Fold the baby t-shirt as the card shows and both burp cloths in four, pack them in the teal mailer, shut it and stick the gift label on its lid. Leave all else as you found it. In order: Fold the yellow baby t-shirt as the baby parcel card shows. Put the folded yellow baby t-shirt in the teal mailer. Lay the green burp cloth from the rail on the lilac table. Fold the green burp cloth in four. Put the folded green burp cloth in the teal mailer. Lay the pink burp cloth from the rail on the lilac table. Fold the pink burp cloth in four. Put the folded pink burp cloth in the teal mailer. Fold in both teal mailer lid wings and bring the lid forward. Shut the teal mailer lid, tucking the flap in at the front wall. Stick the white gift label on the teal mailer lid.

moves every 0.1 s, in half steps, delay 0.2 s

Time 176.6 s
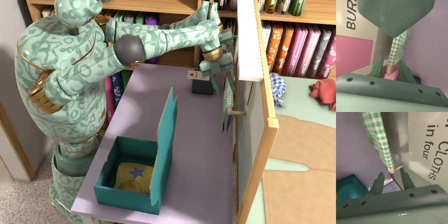C541 R554665461536586464589457485043e473611442 L562665506540589479411543515043e500659560

R500502500501500499500 L500502500503500500500
R501506501503500500500 L504506501
R506510503504498501500 L508512500504498501500
R507514504507498501500 L510516501
R507518504507498501500 L513518501504498501500
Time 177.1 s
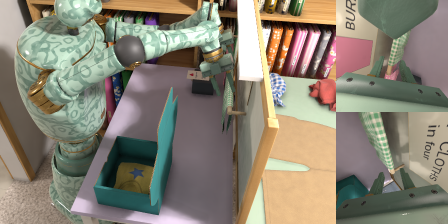C541 R554666461536587466589457485043e474612441 L563666507540590480411543516043e500659559

R507520504506498500500 L516522501504498501500
R508518503504498501500 L514520500504498501500
R507518501504498501500 L511520500504498501500
R507518499 L510518499
R508516497 L508518497
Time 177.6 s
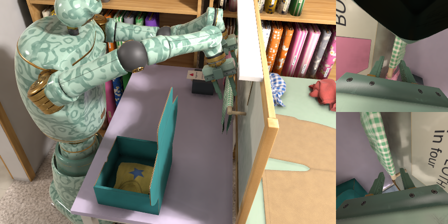C541 R557671462535589471590459484043e476616440 L566672507538591484410541516043e500660557

R507518496 L508520497
R507520496 L508520497
R507520493 L508520497
R506520492 L507520496
R506518492 L506518497
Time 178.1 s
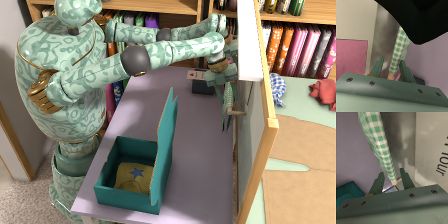C541 R559676461535589471590459484043e477620440 L569677506538591485410541516043e499661555

R504514493 L504514496
R504510496 L503508497
R500506497 L501506499
hold
R499498499
